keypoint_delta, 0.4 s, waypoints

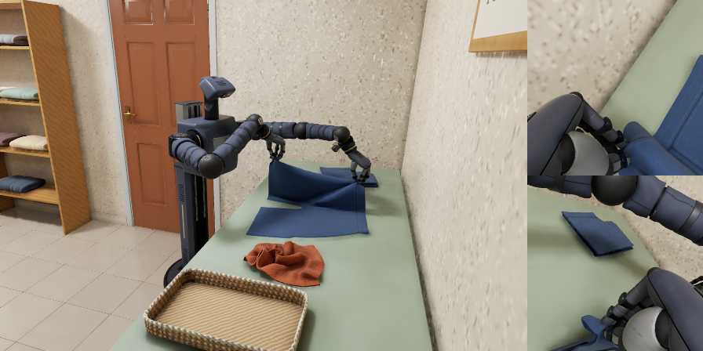R 63 461 1613, 6 98 17, 88 -13 46, 0, tips 13 39 124, 21 50 125, 3 49 125, -13 47 122, -27 48 110. L 436 536 1501, 4 99 14, -82 -4 57, 2, tips 16 -34 125, 22 -51 126, 4 -52 126, -12 -47 122, -28 -49 110. Base. Camera 691, 1 33 95, 100 -2 0

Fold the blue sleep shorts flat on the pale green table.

R510500517498499500497499502t506532485i498481491m502491496r500500500l500500500 L514500535502500498496499504t503465483i497520491m501510495r500500500l500500500 B500500470
